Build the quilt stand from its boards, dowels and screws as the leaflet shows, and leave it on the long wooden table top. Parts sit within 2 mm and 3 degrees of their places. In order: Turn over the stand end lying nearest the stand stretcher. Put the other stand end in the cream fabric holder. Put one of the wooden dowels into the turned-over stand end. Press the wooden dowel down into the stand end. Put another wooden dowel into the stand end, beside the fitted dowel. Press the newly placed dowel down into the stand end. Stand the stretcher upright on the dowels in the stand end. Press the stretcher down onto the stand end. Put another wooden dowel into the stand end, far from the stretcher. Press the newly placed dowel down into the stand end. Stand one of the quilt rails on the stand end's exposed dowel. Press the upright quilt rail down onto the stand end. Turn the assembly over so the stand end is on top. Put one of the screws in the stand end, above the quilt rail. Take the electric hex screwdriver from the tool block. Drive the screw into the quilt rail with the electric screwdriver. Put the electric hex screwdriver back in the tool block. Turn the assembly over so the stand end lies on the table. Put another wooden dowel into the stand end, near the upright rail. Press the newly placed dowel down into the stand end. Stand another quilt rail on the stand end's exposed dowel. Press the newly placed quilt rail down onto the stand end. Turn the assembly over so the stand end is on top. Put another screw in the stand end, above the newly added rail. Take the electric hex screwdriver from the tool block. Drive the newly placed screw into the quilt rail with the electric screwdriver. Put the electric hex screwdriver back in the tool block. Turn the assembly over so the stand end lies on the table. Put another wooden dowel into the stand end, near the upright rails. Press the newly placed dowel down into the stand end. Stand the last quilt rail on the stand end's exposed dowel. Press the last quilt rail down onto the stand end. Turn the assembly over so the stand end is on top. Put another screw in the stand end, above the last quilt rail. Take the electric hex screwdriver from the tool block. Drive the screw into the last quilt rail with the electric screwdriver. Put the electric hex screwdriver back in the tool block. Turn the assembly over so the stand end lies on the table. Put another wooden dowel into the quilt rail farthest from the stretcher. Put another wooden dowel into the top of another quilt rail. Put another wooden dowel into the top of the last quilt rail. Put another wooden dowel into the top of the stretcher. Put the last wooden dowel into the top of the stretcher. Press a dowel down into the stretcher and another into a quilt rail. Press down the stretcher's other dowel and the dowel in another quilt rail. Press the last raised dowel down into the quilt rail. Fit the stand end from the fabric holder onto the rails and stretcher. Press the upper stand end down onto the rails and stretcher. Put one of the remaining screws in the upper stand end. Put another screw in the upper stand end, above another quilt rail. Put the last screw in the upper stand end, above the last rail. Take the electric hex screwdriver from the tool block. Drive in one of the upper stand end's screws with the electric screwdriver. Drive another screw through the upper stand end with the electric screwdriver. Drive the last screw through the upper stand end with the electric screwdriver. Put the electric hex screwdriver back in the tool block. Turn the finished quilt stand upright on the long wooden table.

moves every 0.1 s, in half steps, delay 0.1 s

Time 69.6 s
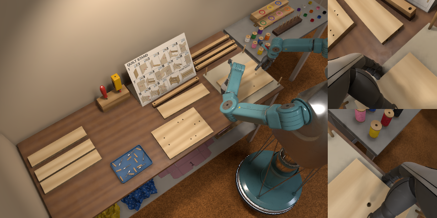C559 R650879552451581469565558549096t515488623i521603625m504595627e719800524 L599879516543583536570444546094t516512623i521394624m504411627e583818439

Rm501501500 Lm500493500
Rm500503500 Lm501492499
Rm500504500 Lm500489499
Rm500506499 Lm500490499
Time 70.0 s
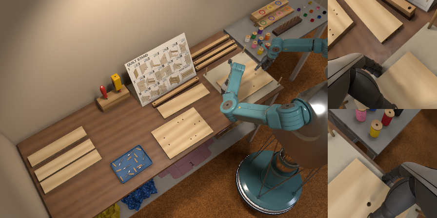C559 R650878552450581469565558549096t515488623i521604625m505598627e719800524 L600879516543583536569444545096t516512623i521394624m504402626e583818439

Rm500507499
hold
R502490500m500504499 L500490500m500497499
R502476502m500504499 L502472502
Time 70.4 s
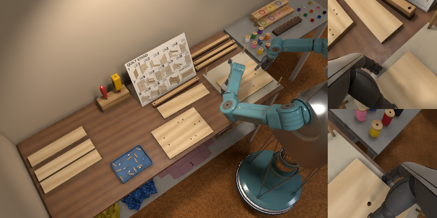C559 R650878551450581469564559549096t515488623i521604625m504604626e720800524 L600878516543583536569444545096t516512623i521394624m504395626e583818439

R506456503 L500452502
R514440501 L494440496
R532436497 L481436482
R555440493 L467440467m500501500e460474471
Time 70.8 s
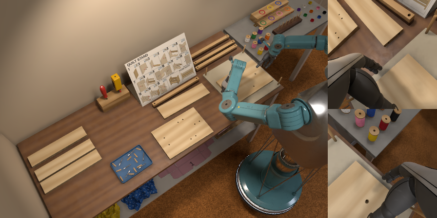C559 R653867552450581469565558549096t515488623i521604625m504607625e726794528 L598867515543583536569444545096t516512623i521394624m504393625e579815438

R573446490 L454444454e453472458
R581448489 L448446449e456474452
R583450489 L448450447e458474448
R581450489 L448450447498500498500
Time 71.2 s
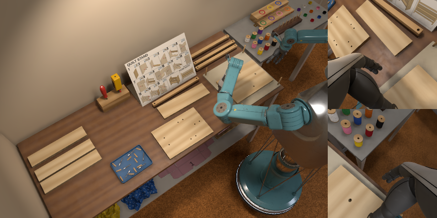C559 R667857550450581469565558549096t515488623i521604625m504607625e745788530 L589856506543583536569444545096t516512623i521394624m504394625e570809428

R575454490 L452454452
R563460491 L459460458
R549472494 L469470469
R532480497 L478480480
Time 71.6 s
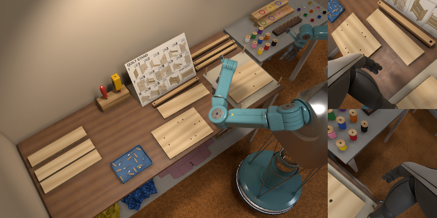C559 R682848548450581469565558549096t515488623i521604625m504607625e759783528 L580847496544583536569444546096t516512623i521394624m504394625e564804420

R518490498 L487488489
R508496499
hold
hold
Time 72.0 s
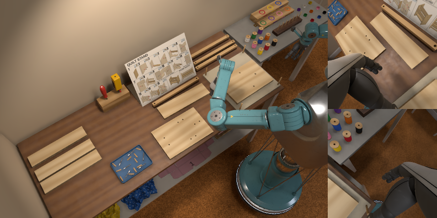C559 R685846547450581469565559549096t515488623i521604625m504607625e762783528 L578845494544583535569444546096t516512623i521394624m504394625e563803418

hold
B500506501
B500515504
B501526507
B501536509
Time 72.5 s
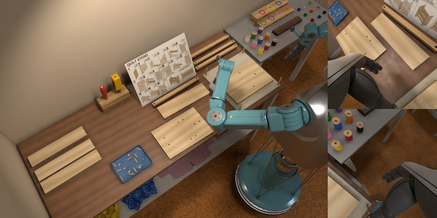C559 R681846546450581468564559550096t515488623i521604625m504607625e755783526 L574845492543583536569444546096t516512623i521394624m504394625e558803415

B501545511
B501553513
B501559515
B501563516
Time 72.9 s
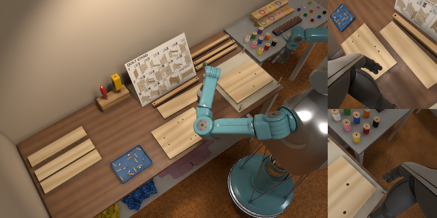C559 R658846536452581466562559552096t515488623i521604625m504607625e731783519 L552845479542583537567444549096t516512623i521394624m504394625e538803400

B501566517
B501567517
B501565517
B500562516
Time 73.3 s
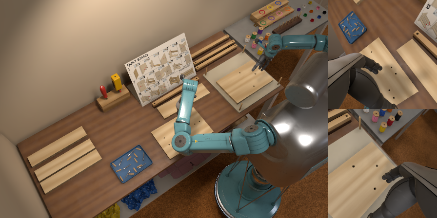C559 R625846522454581464560558555096t515488623i521604625m504607625e700783509 L523845459540583539564444552096t516512623i521394624m504394625e513803379

B500558515
B501553514
B501545512
B501536509
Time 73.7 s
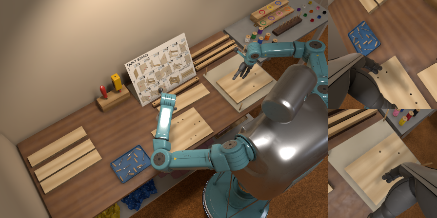C559 R598846508455581462557558558096t515488623i521604625m504607625e675783499 L499845440539582541562444555096t516512623i521394624m504394625e494803362

B501526507
B500516504
hold
hold
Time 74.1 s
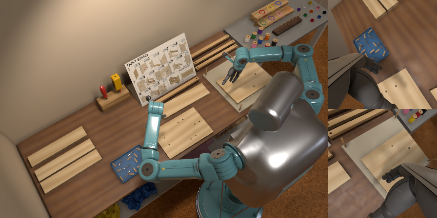C559 R588846502456581461556558559096t515488623i521604625m504607625e666783495 L490845433538582542561444556096t516512623i521394624m504394625e488803356

hold
hold
hold
hold
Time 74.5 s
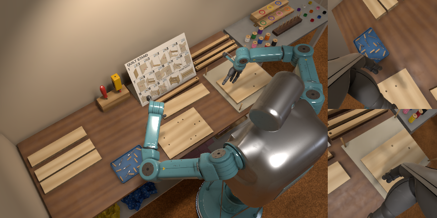C559 R589846502456581461556559559096t515488623i521604625m504607625e667783495 L490845433538583542561444556096t516512623i521394624m504394625e488803356

hold
hold
Lm500502500
Li498500500m500520499
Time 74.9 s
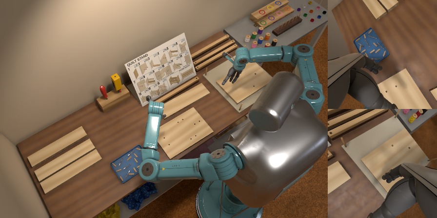C559 R588846502456581461556559559096t515488623i521604625m504607625e667783495 L490845433538583542561444556096t516512623i521394624m504394625e488803356

Li496500500m500544486
Li495500500m501555463
Lm502541456
Lm502518468
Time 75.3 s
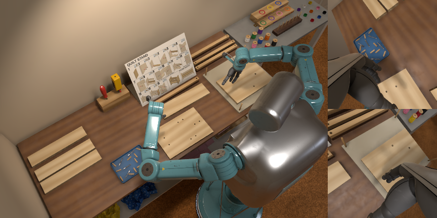C559 R588846502456581461556559559096t515488623i521604625m504607625e667783495 L490845433538583542561444556076t516512623i517394624m505447600e488803356

hold
Lm500501494
Lm500500496
hold
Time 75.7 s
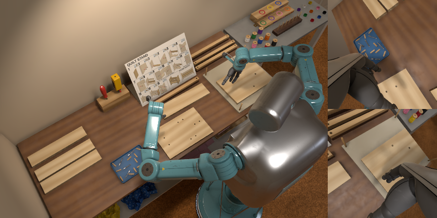C559 R588846502456581461556559559096t515488623i521604625m504607625e667783495 L490845433538583542561444556071t516512623i516396624m506457577e488803356

hold
L489508493495504508500t499491501i499506501
L477518486493510515500t499485501i499512501
L464530479488516523500t500492501i500508501
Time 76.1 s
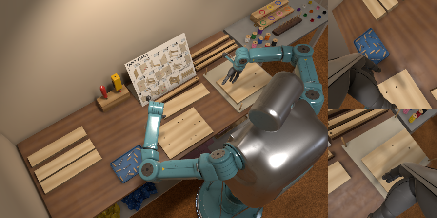C559 R588846502456581461556559559096t515488623i521604625m504607625e667783495 L488847432535586538566449555059t515504624i515403626m506457575e488803355

L454538472483520531500t500489502i500509502m500500498
L449544467481524536500t500498500i500497499m500500499
L445546465481526538500t500497500i500499499
L443548465481526538500t500501499i500501498m500500501
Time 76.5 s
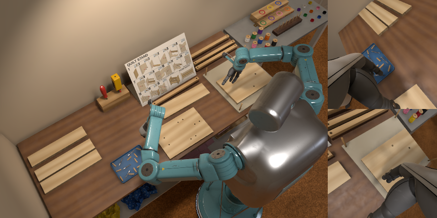C559 R588846502456581461556559559096t515488623i521604625m504607625e667783495 L478855426520595524582470549050t515497625i515408627m506457574e488803353

L443550463481526538500t500493500i500502500m500499500
L445552463480526540500t501474499i501520501m500500497
L443552463480526540500t500501500i500494499m500500501
L443552463480526540500i500492497m500500501
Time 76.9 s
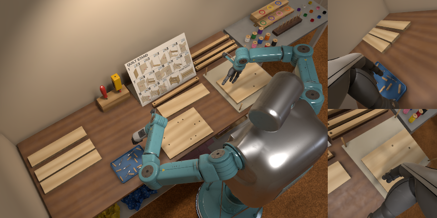C559 R588846502456581461556559559096t515488623i521604625m504607625e667783495 L465866417495600509594501534031t516483625i515418628m506456572e489804350

L447550465481526538500m500500502e505508490
L454544470483524533500t500506499i500498498
L460536474486518527500t500495500i500506501
L472526480490512521500t501478498i501523500m500500497
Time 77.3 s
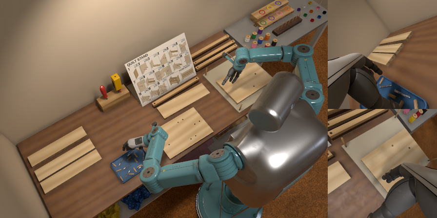C559 R588846502456581461556559559096t515488623i521604625m504607625e667783495 L453876409469595498594531514048t515495625i515408625m506456574e490807348

L483516489495508514500t500502500i500501500m500500499
L492508495497504506500m500500501
Lm500500502
hold
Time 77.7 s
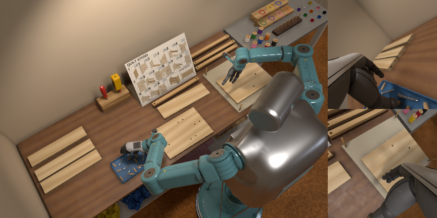C559 R588846502456581461556559559096t515488623i521604625m504607625e667783495 L450879408463593496592537509045t515494625i515412626m506457574e490808348

Li500499500
hold
L500504500
L498514500500498500500
L498520500
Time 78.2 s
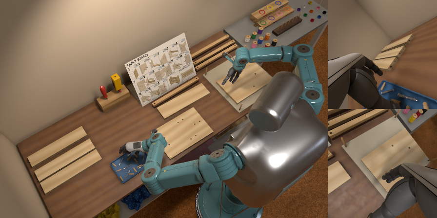C559 R588846502456581461556559559096t515488623i521604625m504607625e667783495 L450879408463593496592537509049t515497625i515409625m506456574e491808348

L500518500500498502500
L500514500
L500512500
L498508498
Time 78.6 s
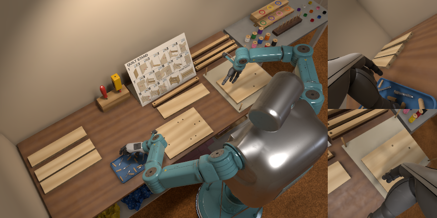C559 R588846502456581461556559559096t515488623i521604625m504607625e667783495 L450883408462593496592538511049t515497625i515409625m506456574e492810350

L496504500
L492502499
L484502499
L478502496
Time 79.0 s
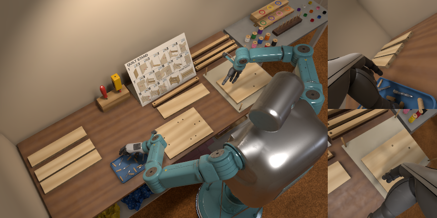C559 R588846502456581461556559559096t515488623i521604625m504607625e667783495 L448883407463593496592538511049t514497625i515409625m506456574e492810350

L478502496
L482500496
L490498499
L498490500
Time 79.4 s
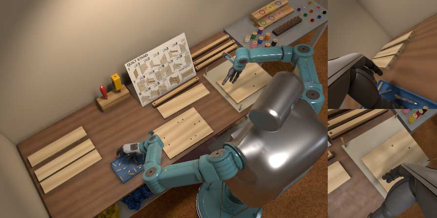C559 R588846502456581461556559559096t515488623i521604625m504607625e667783495 L445883407463593496592538510049t515497625i515409625m506456574e491810349

L502476500
L502466500
L504462500e489478491
L502468500
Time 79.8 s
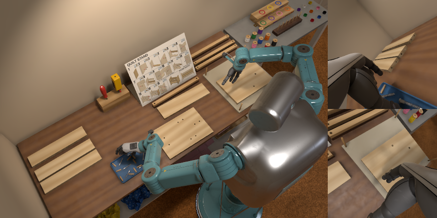C559 R588846502456581461556559559096t515488623i521604625m504607625e667783495 L445878407462593496592538511049t515497625i515409625m506456574e490807347

hold
hold
hold
L504502496499506494500
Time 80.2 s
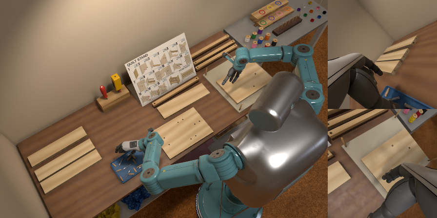C559 R588846502456581461556559559096t515488623i521604625m504607625e667783495 L445875407462593496592538510049t515497625i515409625m506456574e489805347

L507504493497516488500
L509504489494528481500
L511506487492534475500
L513508485490540471500
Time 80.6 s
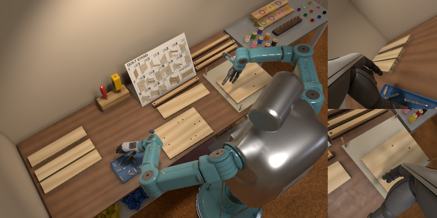C559 R588846502456581461556559559096t515488623i521604625m504607625e667783495 L447876405471596497596529496049t515497625i515409625m506456574e488801340

L515508485491542469500
L515510485489544469500
L513510485489544467500
L513508485489544467500
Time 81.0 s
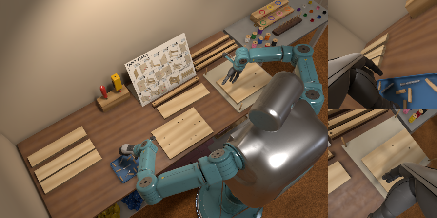C559 R588846502456581461556559559096t515488623i521604625m504607625e667783495 L451878402492600495594506465049t515497625i515409625m506456574e487793332

L513508485491544469500
L513508487492538473500
L511506491494532477500
L508504495495522484500
